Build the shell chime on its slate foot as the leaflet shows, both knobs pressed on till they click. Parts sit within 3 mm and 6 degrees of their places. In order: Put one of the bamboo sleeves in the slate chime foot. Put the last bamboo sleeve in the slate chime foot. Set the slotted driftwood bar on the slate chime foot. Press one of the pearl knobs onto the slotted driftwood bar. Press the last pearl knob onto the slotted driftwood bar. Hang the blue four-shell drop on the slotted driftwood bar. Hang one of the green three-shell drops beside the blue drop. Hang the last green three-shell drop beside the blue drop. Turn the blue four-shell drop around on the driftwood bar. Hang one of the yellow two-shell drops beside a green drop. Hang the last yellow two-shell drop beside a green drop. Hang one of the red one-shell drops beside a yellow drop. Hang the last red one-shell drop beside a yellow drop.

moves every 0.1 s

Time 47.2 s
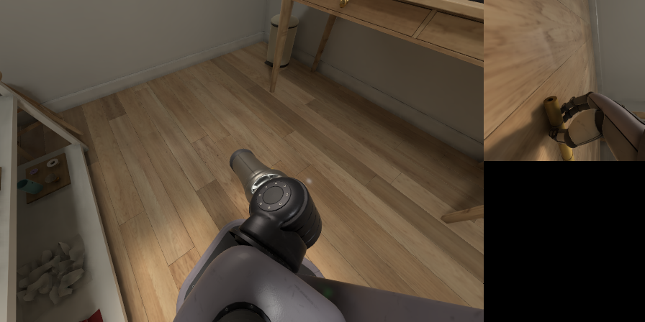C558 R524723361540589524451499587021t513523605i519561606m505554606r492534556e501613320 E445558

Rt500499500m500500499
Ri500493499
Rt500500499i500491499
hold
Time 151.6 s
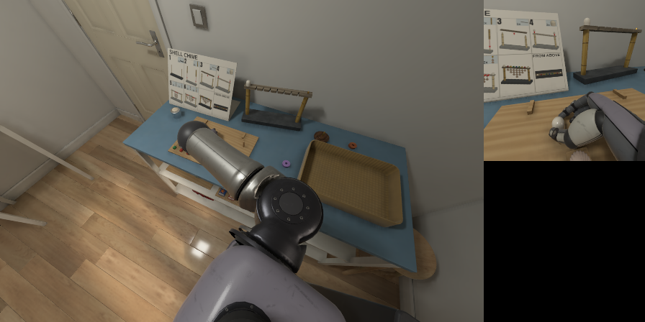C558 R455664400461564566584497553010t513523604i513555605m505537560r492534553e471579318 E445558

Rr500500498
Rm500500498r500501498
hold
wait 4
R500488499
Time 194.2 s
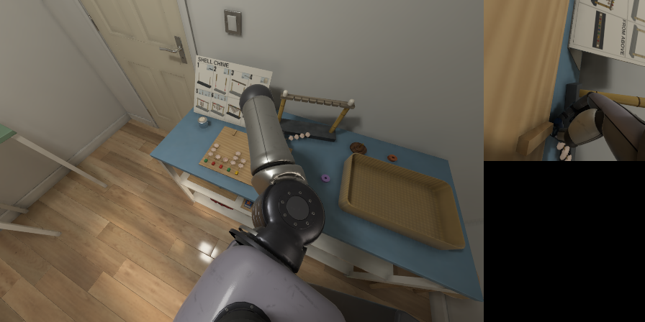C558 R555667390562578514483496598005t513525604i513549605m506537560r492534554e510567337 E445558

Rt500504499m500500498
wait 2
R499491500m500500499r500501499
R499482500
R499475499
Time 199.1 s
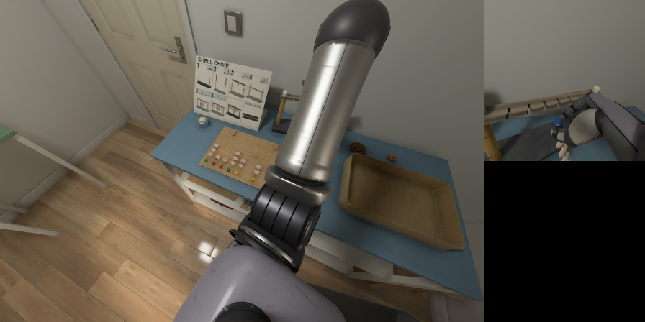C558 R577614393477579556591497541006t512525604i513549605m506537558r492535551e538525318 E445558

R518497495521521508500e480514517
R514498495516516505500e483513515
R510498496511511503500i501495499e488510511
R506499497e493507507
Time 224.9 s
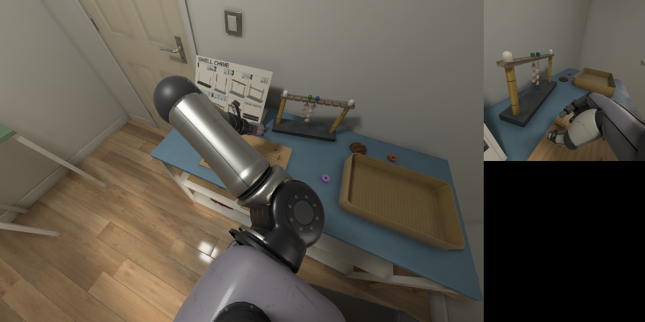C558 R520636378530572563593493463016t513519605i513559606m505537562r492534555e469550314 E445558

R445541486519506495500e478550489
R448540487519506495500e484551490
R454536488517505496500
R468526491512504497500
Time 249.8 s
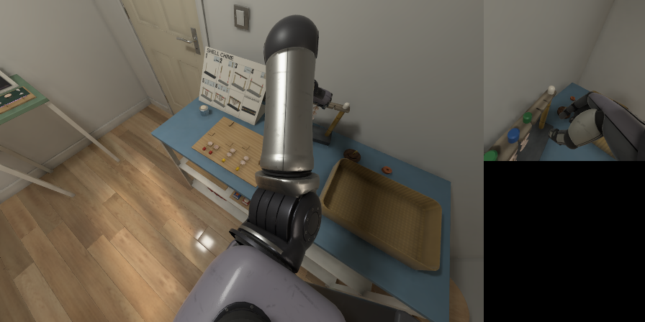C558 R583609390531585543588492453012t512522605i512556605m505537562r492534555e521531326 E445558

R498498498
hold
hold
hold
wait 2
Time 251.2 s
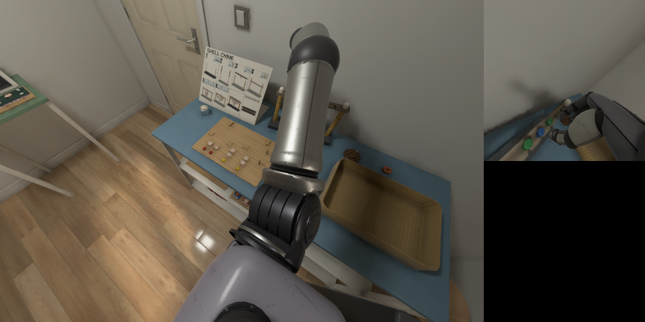C558 R578597407513597519598491480012t512522605i512556605m505537562r492534555e533538329 E445558

R509533509484486506500
R510536499485487505500
R507526495490490504500
hold
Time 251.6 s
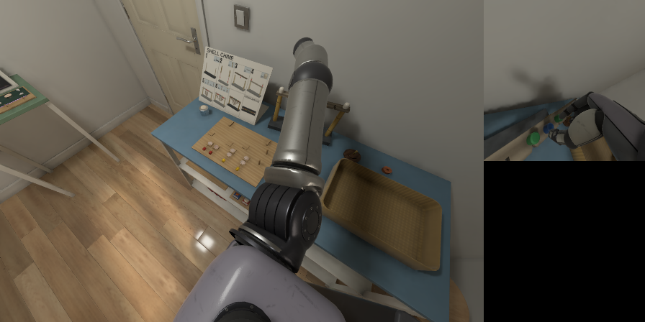C558 R581608407505600505600495494012t512522605i512556605m505537562r492534555e537551332 E445558

hold
hold
R500500498
hold
hold
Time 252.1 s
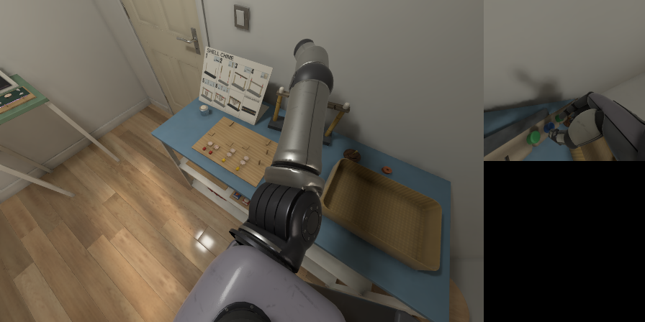C558 R581608407505600504600495496012t512522605i512556605m505537562r492534555e538552332 E445558

hold
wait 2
R499505499499500499500
R499511498
R499515498
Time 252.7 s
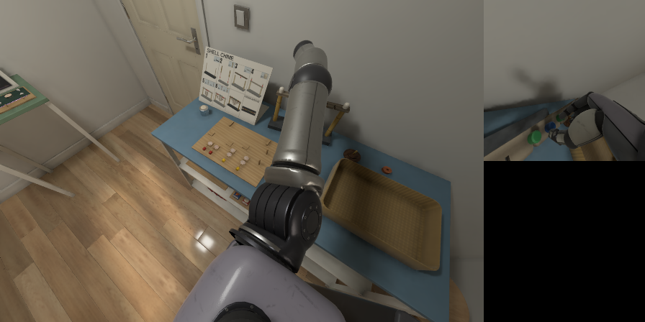C558 R581610407505600503600495496012t512522605i512556605m505537562r492534555e538553333 E445558

R499514498499500499500
R499509498
hold
hold
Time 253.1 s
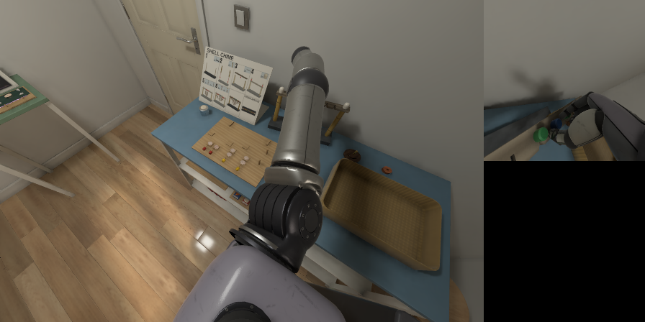C558 R581614407506600502600494496012t512522605i512556605m505537562r492534555e538556333 E445558

Rt500505500i500496500
Rt500506500
Rt500506500i500496500
Rt500506500i500495500
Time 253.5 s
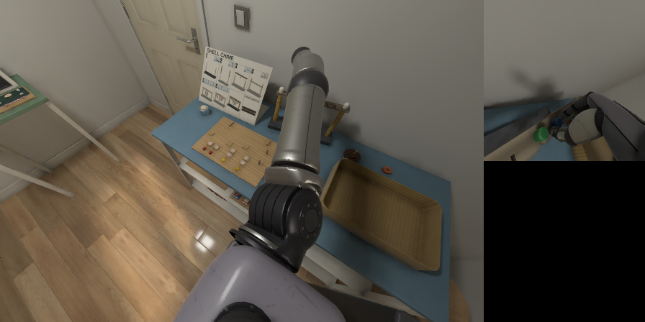C558 R581614407506600502600494496006t512526605i513553605m505537562r492534555e538556333 E445558

Rt500502500i500499500
Rt501505498i501496498m500500499r500500499
Ri501496498m500500498r500500498
Rt501507498i501493498m500500497
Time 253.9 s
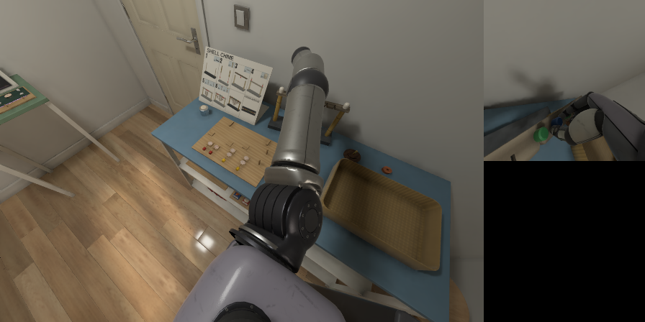C558 R581614407506600502600494496004t513528604i513552605m505537561r492534554e538556333 E445558

Rr500500498
Rt500506499i500494499m500500497r500500498
hold
hold
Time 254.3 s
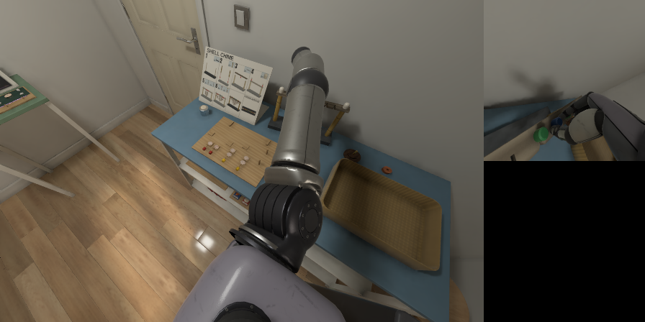C558 R581614407506600502600494496004t512528605i513552605m505537558r492534552e538556333 E445558

R499499499
hold
hold
hold
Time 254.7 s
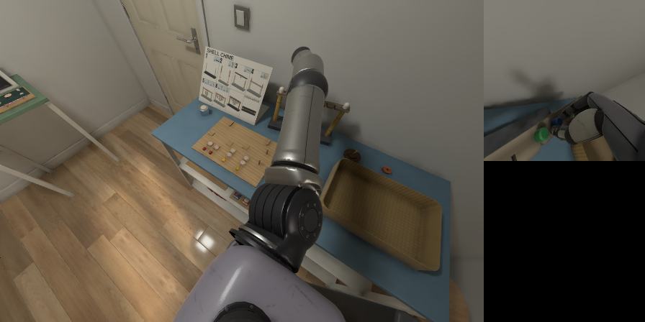C558 R581614407506600502600494496004t512528605i513552605m505537557r492534551e538556333 E445558

R499499498500492500500e500486497
R499499498500485500500
R499498498500480500500
R500499498501479500500
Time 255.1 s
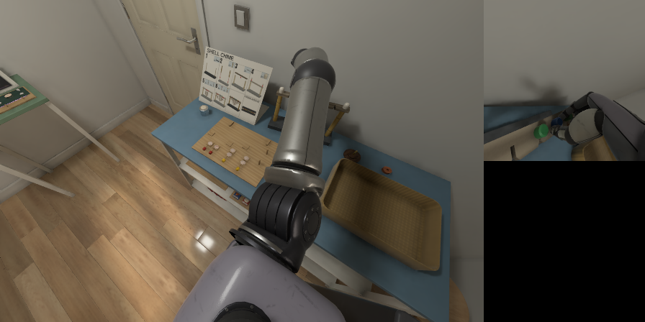C558 R581614407506600503599494512004t512528605i513552605m505537557r492534551e538550332 E445558

R500499498500478500500
R500499498500478500500
R499499498500478500500e504482491
R499499498500478500500e502484492
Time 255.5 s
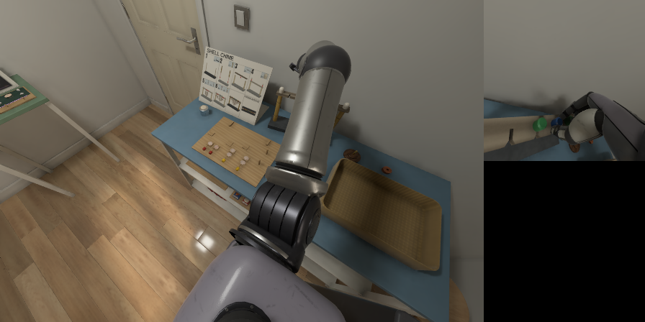C558 R581614407505600505593494536004t512528605i513552605m505537557r492534551e540542328 E445558

R499499499500478500500e501487493
R499499499500477500500e503489493
R500499499500477500500e505491493
R500499499501478500500
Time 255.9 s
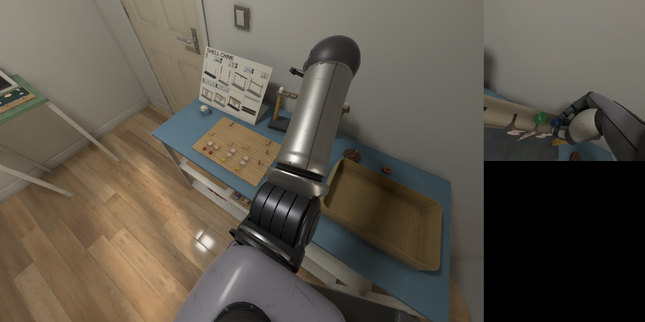C558 R581614407503600505580494559004t512528605i513552605m505537557r492534551e541538326 E445558

R500499499500478500500e511495493
R500499499500478500500
R500499499500478500500e515498492
R499499499500479500500
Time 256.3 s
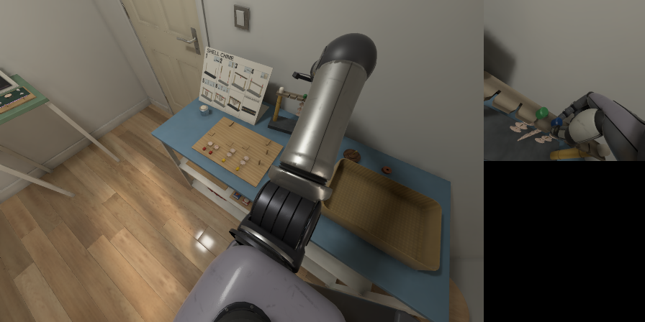C558 R581614407501600506563494578004t512528605i513552605m505537557r492534551e545536323 E445558

R499499499500485500500
hold
hold
hold
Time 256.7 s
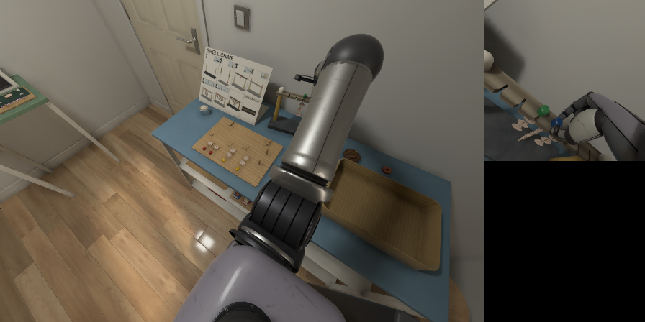C558 R581614407501600506555494584004t512528605i513552605m505537557r492534551e547536322 E445558

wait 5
Rt501503499i501497499
Rt500499500i500499500
Rt500498500i500502500
Rt500497500i500503500
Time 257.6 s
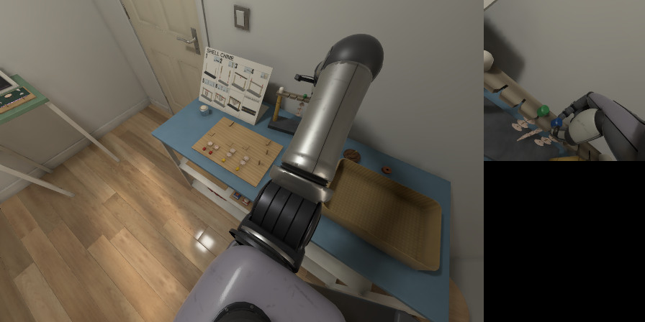C558 R581614407501600506555494584006t512526605i513553606m505537557r492534551e547536322 E445558

Rt500497500i500504500
Rt500495500i499505500m500500501r500500501
Ri499502500m500500502r500500502
Rt501498500r500500503
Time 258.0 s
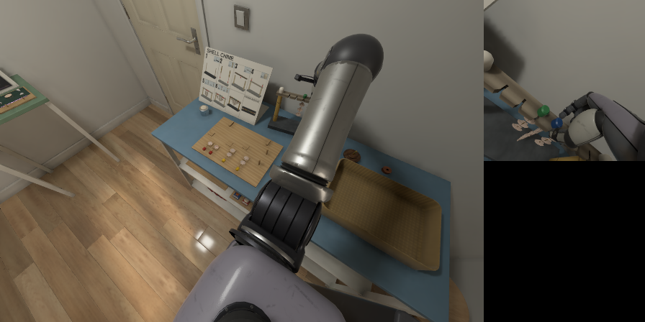C558 R581614407501600506555494583013t512522605i512558606m505537558r492534552e547536322 E445558

Rm500500502
Rm500500502r500500502
R500499499501503500500e493501504
R500498500501510501500m500500502e485502508
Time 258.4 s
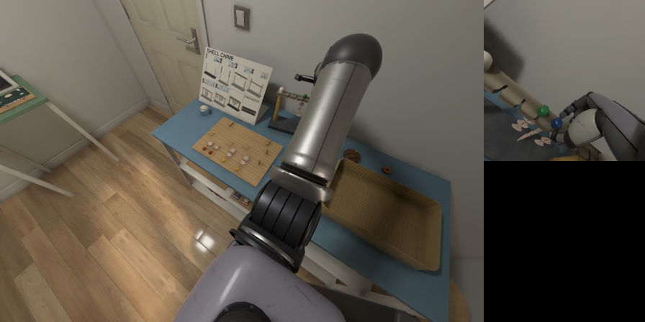C558 R581614407501600507556494582013t513521605i512557605m505537560r492534555e547536322 E445558

R499498501500517501500m500500502
R498498501500521501500e477505512
R498499500500522500500
R499499499500522500500e483507510
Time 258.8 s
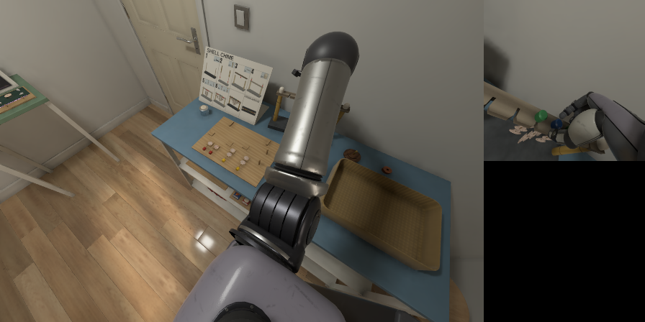C558 R581614408501600506574495567013t513521605i512557605m505536562r492534555e539536326 E445558

R499499499500522499500e487509509
R499499499500522500500
R499499499500522500500e494512507
R499499498500522500500e497513507
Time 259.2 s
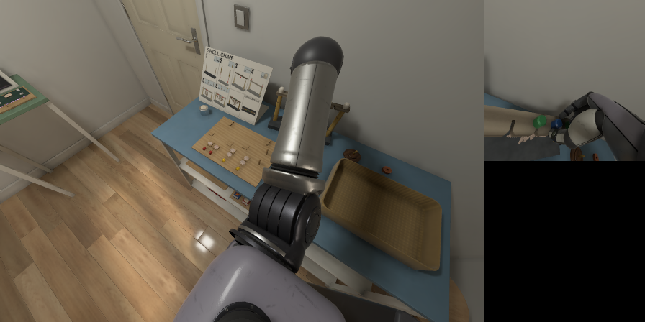C558 R581614408502600506588495547013t513521605i512557605m505536562r492534555e535539328 E445558

R499499498500522500500
R500499498500522499500e501517508
R499499499500522499500
R499499499500522500500
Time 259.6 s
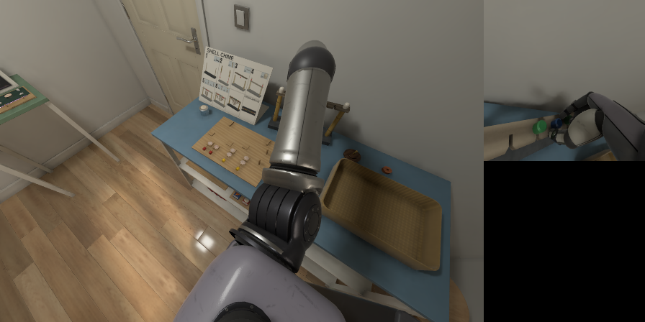C558 R581614407504600505597495523013t513521605i512557605m505536562r492534555e535544331 E445558

R499499500500522500500e504527508
R499499499500522500500
R500499498500519500500
hold
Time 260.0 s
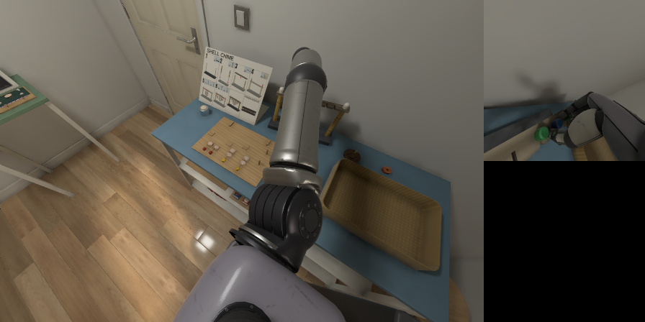C558 R581614407505600503600495499013t513521605i512557605m505536562r492534555e535553333 E445558

hold
hold
hold
hold
Rt500506500i501495500
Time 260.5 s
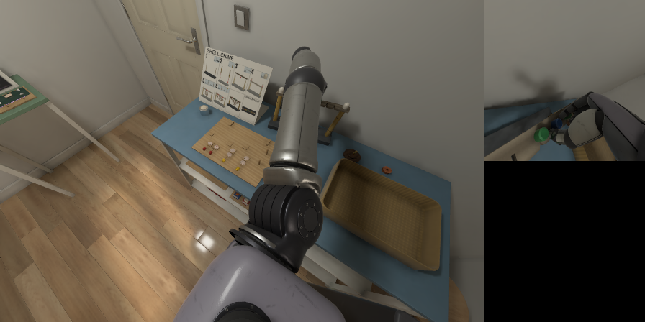C558 R581614407505600503600495497013t513521605i512557606m505536562r492534555e535555334 E445558

Ri501494500
Rt500507500i501494500
Rt499506500i500494500
Rt500503499i500497499
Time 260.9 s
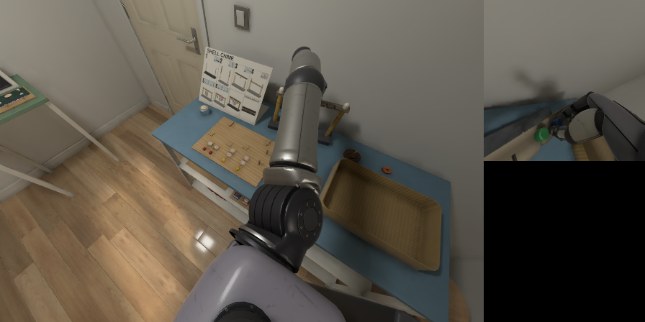C558 R581614407505600503600495497005t513527606i513552606m505537562r492534555e536555334 E445558

Rt500505498i500495498m500500499r500500499
Ri501495498m500500497r500500498
Rt501508498i501493498
Ri501493499m500500497r500500498
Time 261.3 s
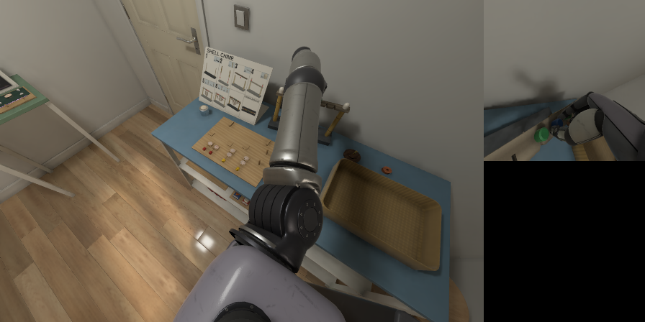C558 R581614407505600503600495497004t513527605i513551605m505537560r492534553e535555334 E445558

hold
Rm500500498r500500498
hold
hold
R499499499500493500500
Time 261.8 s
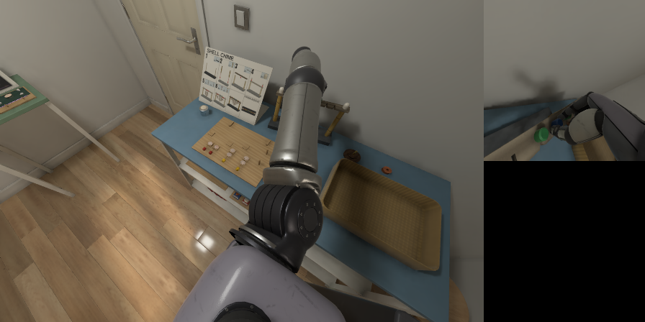C558 R581614407505600503600495497004t513527605i513551606m505537558r492534551e535555334 E445558

R500499499500486500500
R500499498500481500500
R500499498500479500500
R500499498501478500500
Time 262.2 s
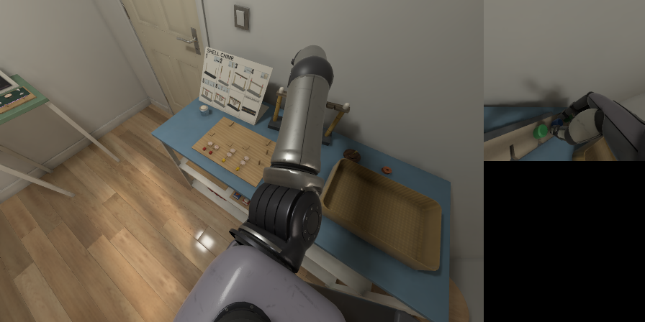C558 R581614408505600504599495515004t513527605i513551606m505537558r492534551e537547332 E445558

R500499498501478500500
R500499498500478500500
R499499499500478500500
R499499499500478500500e508489492
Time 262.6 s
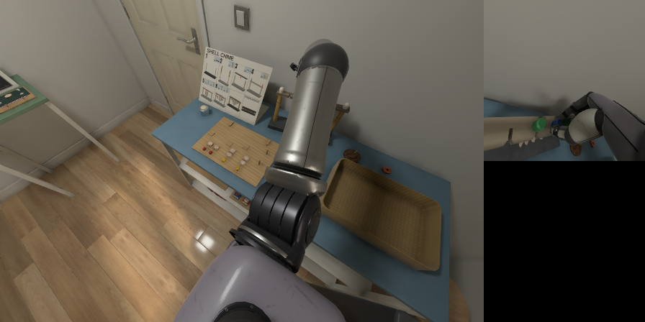C558 R581614407503600505592495540004t513527605i513551606m505537558r492534551e539541328 E445558

R499499499500478500500
R500499499500478500500e507492493
R500499499500478500500
R500499499501478500500
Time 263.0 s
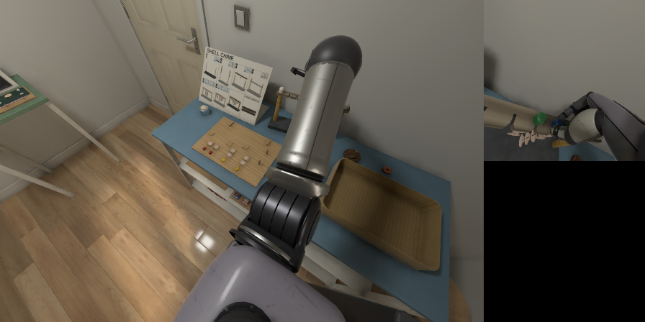C558 R581614408502600506579495562004t513527605i513551606m505537558r492534551e542537325 E445558

R499500499501478500500e516497491
R499500499500478500500
R500499499500479500500
R500499500500485500500
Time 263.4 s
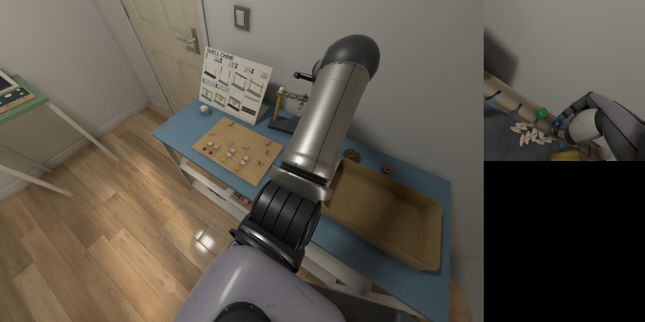C558 R581614408500600506561495579004t513527605i513551606m505537558r492534551e547536322 E445558

hold
hold
R499499499
hold
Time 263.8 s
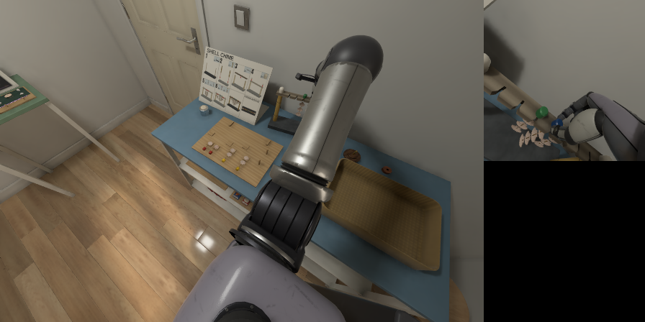C558 R581614408499600507555495583004t513527605i513551606m505537558r492534551e547536322 E445558

hold
hold
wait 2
Rt500503499i501496499
Rt501500500i500499500
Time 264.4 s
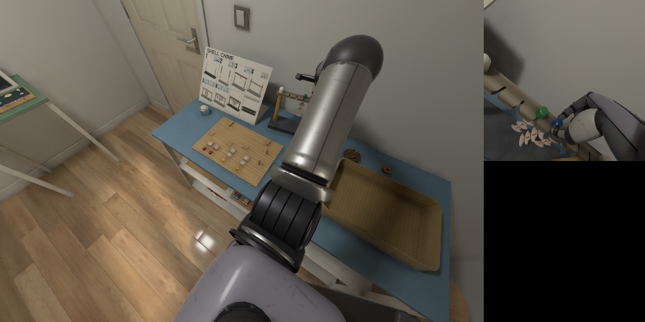C558 R581614408499600507555495583004t513527605i513551606m505537558r492534551e547536322 E445558

Rt500498500i500502500
Rt500498500i499503500
Rt500496500i500504500
Rt500495500i500506500m500500501r500500501
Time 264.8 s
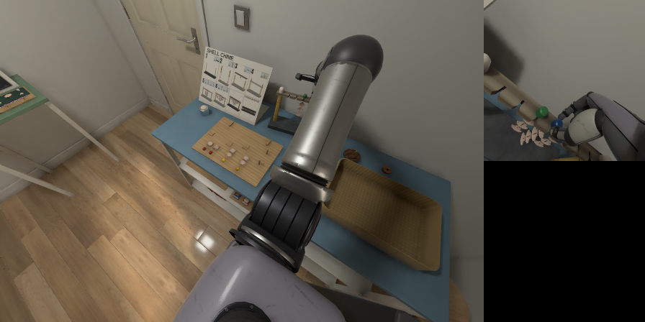C558 R581614408499600507555495583008t513524605i513554606m505537558r492534551e547536322 E445558

Rt500497499i500504499m500500502r500500503
hold
Ri500500499m500500502r500500503
Rm500500502
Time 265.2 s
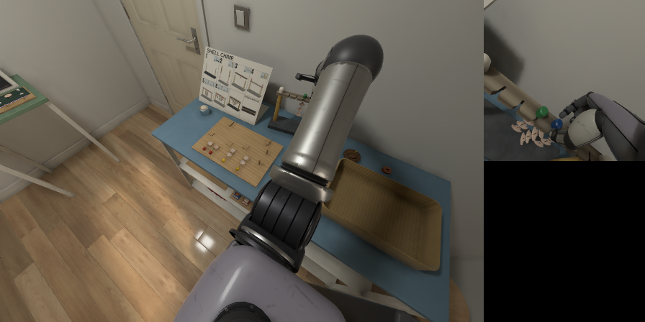C558 R581614408499600507555495583013t513522604i513558605m505537560r492534555e547536322 E445558

R500499499500504499500
R500499499500511499500m500500502
R500499499500518499500
R499499499500521500500e476504512
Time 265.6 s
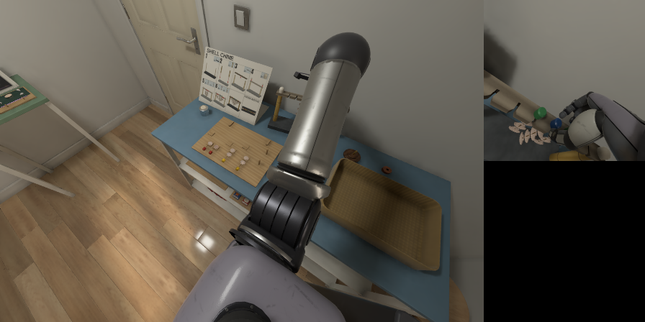C558 R582614407501600506565495576013t513522604i513558605m505537562r492534555e543536324 E445558

R498499499500523500500e481507512
R499499499500523500500
R499499499500523500500e487510509
R499499499500523500500
